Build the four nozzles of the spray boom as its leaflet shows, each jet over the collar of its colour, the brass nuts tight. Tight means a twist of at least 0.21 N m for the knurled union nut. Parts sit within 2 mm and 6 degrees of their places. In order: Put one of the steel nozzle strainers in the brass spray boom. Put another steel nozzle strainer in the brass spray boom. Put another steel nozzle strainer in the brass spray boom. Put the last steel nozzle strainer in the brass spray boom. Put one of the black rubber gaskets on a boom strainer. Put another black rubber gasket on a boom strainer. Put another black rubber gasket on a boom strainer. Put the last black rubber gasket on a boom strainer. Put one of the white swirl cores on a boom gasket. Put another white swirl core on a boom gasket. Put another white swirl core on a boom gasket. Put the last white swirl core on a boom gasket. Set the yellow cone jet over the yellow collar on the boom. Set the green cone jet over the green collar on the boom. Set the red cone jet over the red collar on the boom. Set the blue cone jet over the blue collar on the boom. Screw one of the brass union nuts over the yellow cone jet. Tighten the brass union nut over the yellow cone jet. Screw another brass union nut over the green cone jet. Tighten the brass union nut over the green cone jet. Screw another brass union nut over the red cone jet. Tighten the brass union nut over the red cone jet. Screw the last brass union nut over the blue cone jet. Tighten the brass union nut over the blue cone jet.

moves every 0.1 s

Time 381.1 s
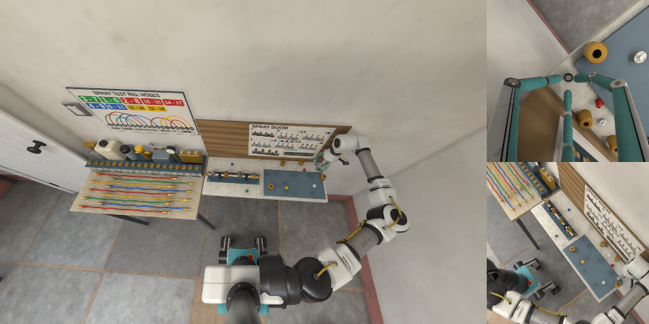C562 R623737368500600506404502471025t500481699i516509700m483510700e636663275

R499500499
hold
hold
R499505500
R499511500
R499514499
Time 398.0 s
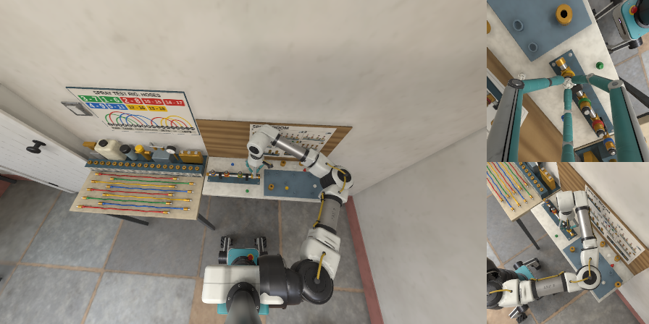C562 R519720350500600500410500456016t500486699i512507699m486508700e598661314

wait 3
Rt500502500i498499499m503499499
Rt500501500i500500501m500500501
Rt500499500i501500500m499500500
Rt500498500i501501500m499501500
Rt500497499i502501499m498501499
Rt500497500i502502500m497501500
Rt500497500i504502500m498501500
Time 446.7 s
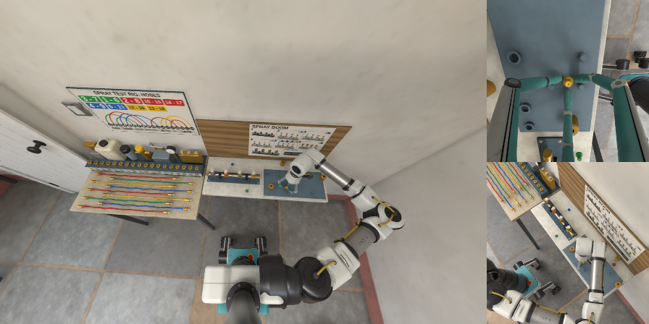C562 R568740336500600500444500417025t500481700i516510700m484509700e635665277

hold
Rt500506500i495497500m505497500
Rt500505500i495497500m504497500
Rt500505500i495497500m504497500
Rt500506500i495497500m505497500
Rt500504498i495497498m505497498
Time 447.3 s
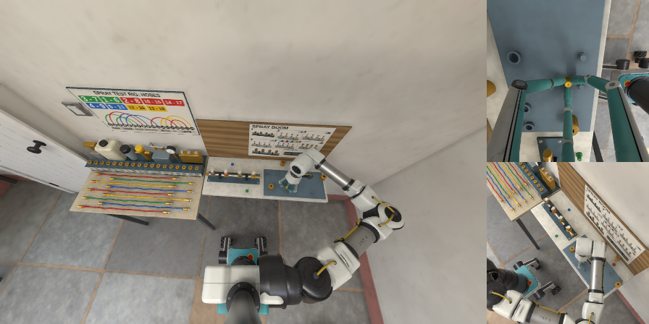C562 R568740336500600500444500417009t500489700i510505701m490506700e635665277

Rt500504498i494497497m506497497
R498496500
R496489500
R488480503m505497498
R476474506500501500500
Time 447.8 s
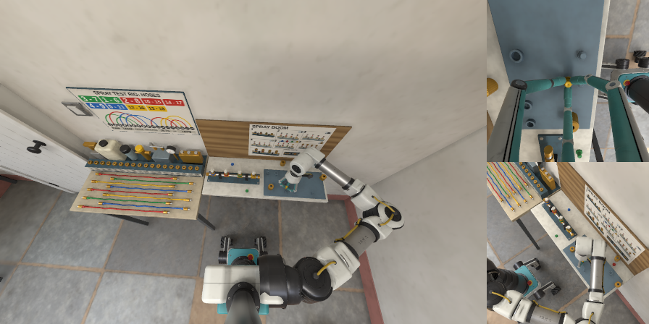C562 R567737336500600500444500417009t500489700i509505700m491506700e634665278

R462471510500502500500e481492531
R450471514500503500500
R442470516500503500500
R439471517500503500500
R438471518500503500500
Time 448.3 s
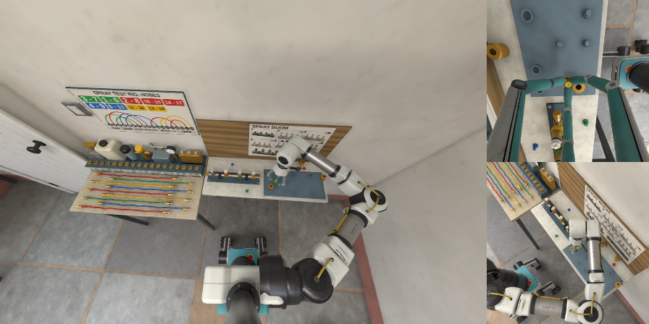C562 R550727341500600500441500419009t500489700i509505700m491505700e622662295

R438471517500503500500
R439472517501503500500
R443474516501503500500
R451481514
R463492510
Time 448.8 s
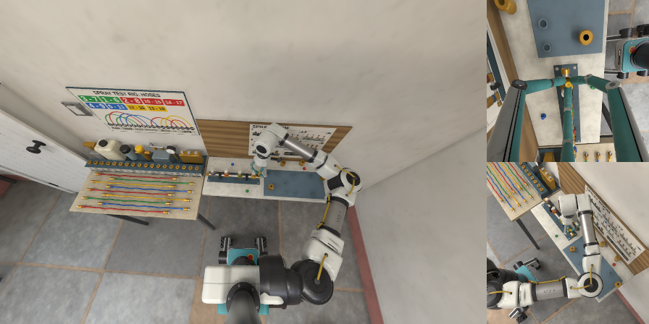C562 R524715349500600500438500422009t500489700i509505700m491505700e603658311

R476500506
R487502502
hold
hold
hold
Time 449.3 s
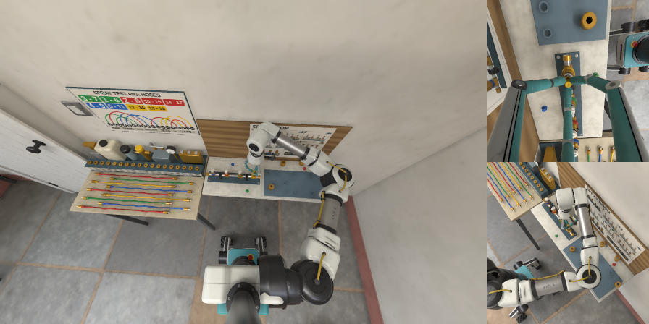C562 R518715351500600500437500422009t500489700i509505700m491505700e598658314

hold
R500500499
R500501499
R500502499
R499504499
R499504498
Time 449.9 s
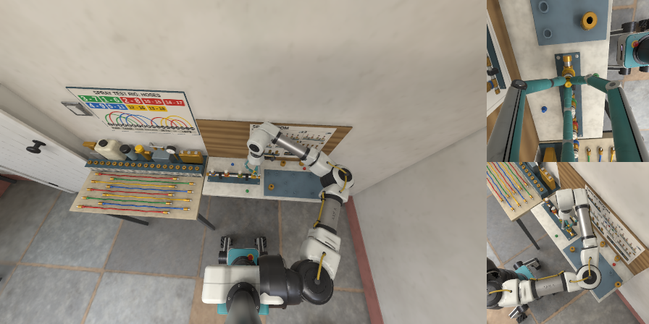C562 R519716351500600500437500422009t500489700i509505700m491505700e598659314

R499505498
hold
R499501499
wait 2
Rt500502499i498498499m503498499
Rt500499500i499500500m500500501
Ri501500500m499501500
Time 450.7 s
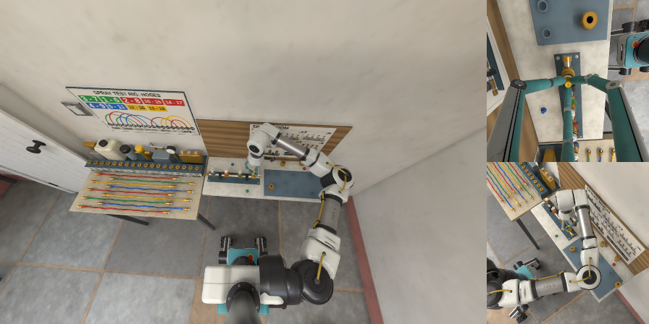C562 R519718351500600500438500422010t500489700i510506700m490506700e598659314

Rt500498500i501501500m499501500
Rt500498500i502501500m498501499
Rt500497500i502502500m497501500
Rt500496500i504502500m496502500
hold
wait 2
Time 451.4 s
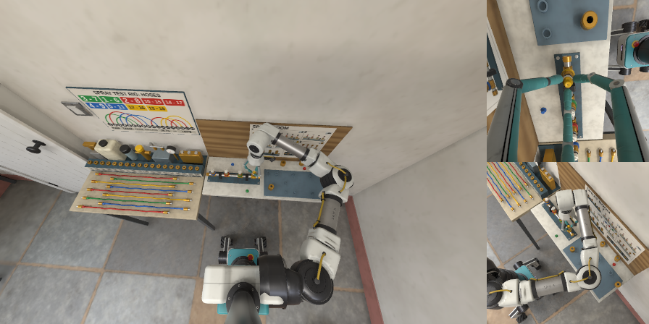C562 R519718350500600500438500422021t500483700i515508700m485508700e598659314

R499497499
R499493499
R499487499
R499482499
R496480493500502500500t500498500i502501500m498501500
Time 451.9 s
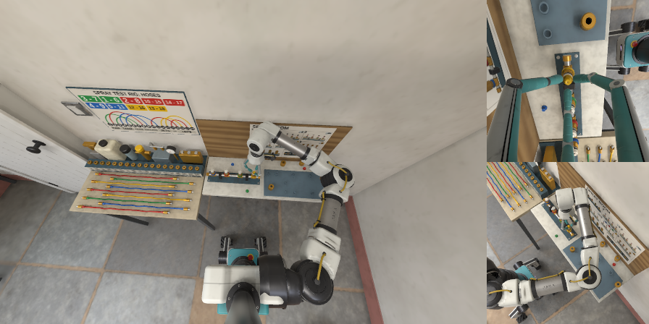C562 R519715350500600500438500422022t500483700i515508700m485508700e598658314

R491483483500506500500
R484492470500511500500
R478504458500516500500
R476520455499519500500
R479536459499520500500e495518501
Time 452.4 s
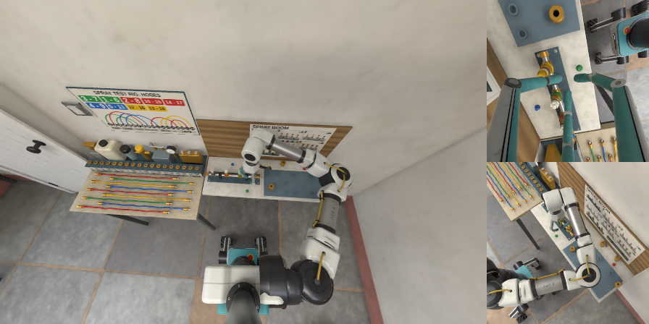C562 R513713339500600501426500433026t500481700i517509700m483510700e596658315

R485546470499520500500
R491551483500519500500
R496547492500516500500
R498539497500511500500
R499526499500506500500
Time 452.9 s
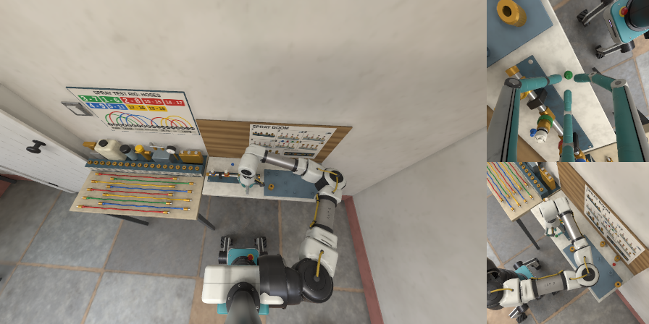C562 R509733331500600500411500454026t500481700i517509700m483510700e595668314

R499514499500503500500
hold
hold
hold
R499505498
R500510498
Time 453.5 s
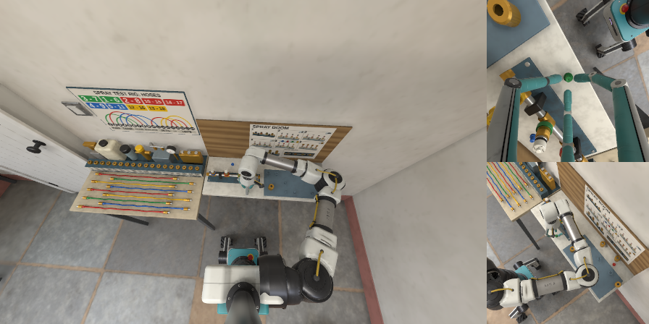C562 R509737331500600500410500456026t500481700i517509700m483510700e595670314

R500513498
R500511499
R499509499
R499506499
R499503499
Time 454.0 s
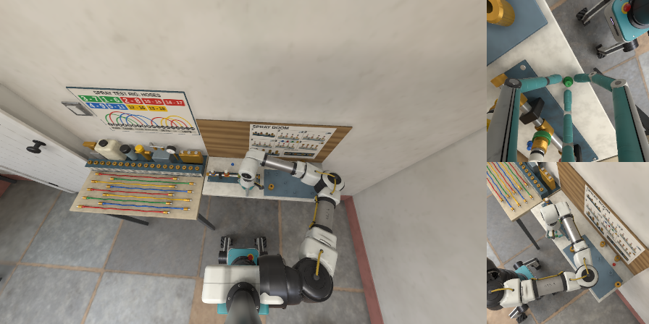C562 R509742331500600500410500456026t500481700i517509700m483510700e596672313

hold
hold
Rt500505500i495497500m505497500
hold
Rt500505500i495497500m505497500
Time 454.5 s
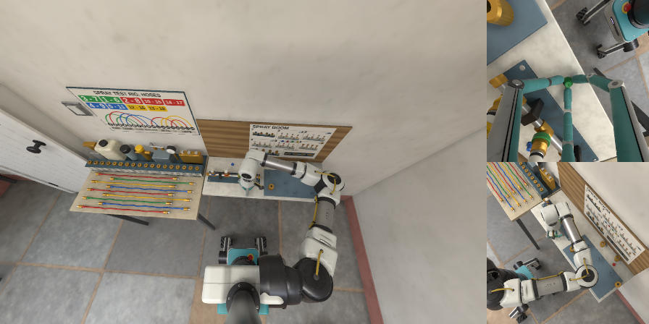C562 R509742331500600500410500456016t500486700i512507700m488507700e596672313

Rt500505500i495497500m505497500
Rt500505500i495497500m505497500
Rt500506500i494497500m505497500
Rt500504498i494497497m506497497
Ri493496496
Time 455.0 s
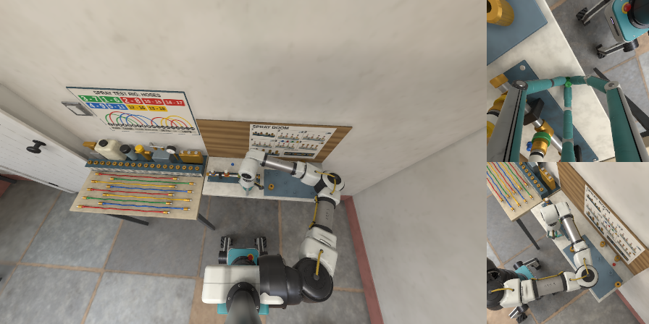C562 R509742331500600500410500456009t500489700i509505701m490505701e596672314

R499496499t500504498m506496497
R499489499i494497498m506497498
R499478499i495497498
R499466499
R497455502
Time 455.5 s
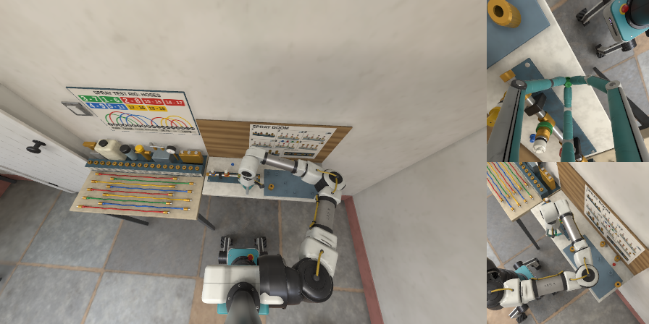C562 R509736331500600500410500456009t500489699i509505700m491505700e596670314

R495447506
R489447517
R483452530
R478464539
R476476544
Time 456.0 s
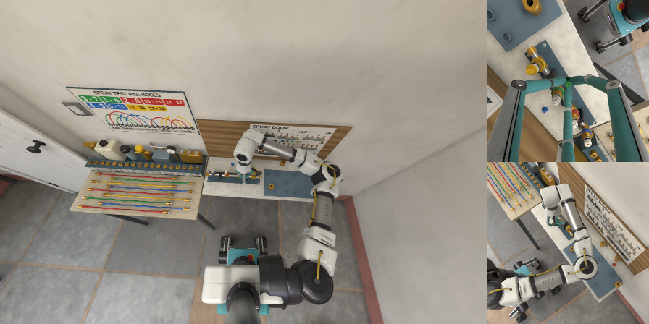C562 R504716342500600499410500456009t500489699i509505700m491505700e589660318

R478488539
R483499530
R489504518
R494504509
hold
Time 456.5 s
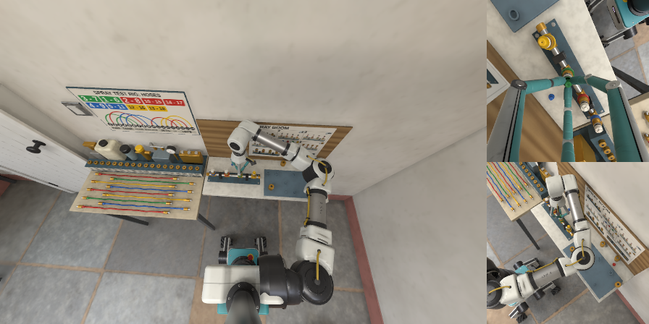C562 R499715352500600499410500456009t500489699i509505700m491505700e580658321

R499500500
hold
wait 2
R499500498
R499501498
R499503498
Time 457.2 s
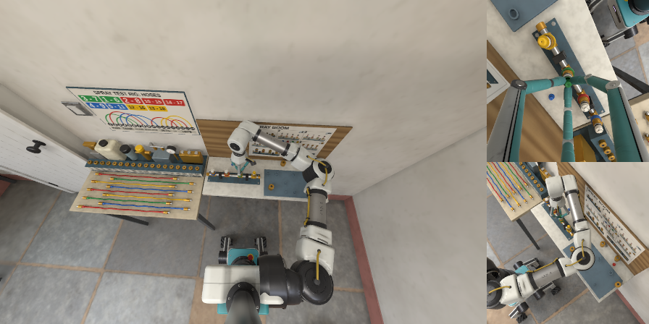C562 R498716352500600500410500456009t500489699i509505700m491505700e580658321

R499504499
R499504499
R499504499
hold
hold
